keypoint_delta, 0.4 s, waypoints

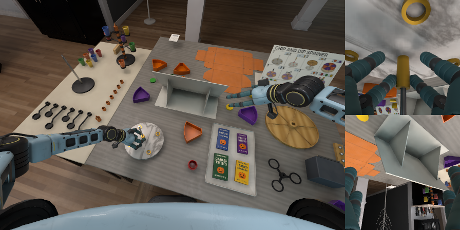R 298 470 400, -28 76 58, -90 0 -43, 112, tips 19 -66 131, 19 66 131, -19 66 131, -19 -66 131. L -182 755 330, 46 85 26, -50 1 87, 43, tips 19 30 131, 19 -30 131, -19 -15 133, -19 16 133. Base. Head 0 57. Camera 809, 0 84 54, 100 0 0

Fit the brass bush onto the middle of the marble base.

R500500500475500489524500512t500519500i500482500m500482500r500518500 L500500500496501506503501494t500505500i500495500m500495500r500505500 E500500
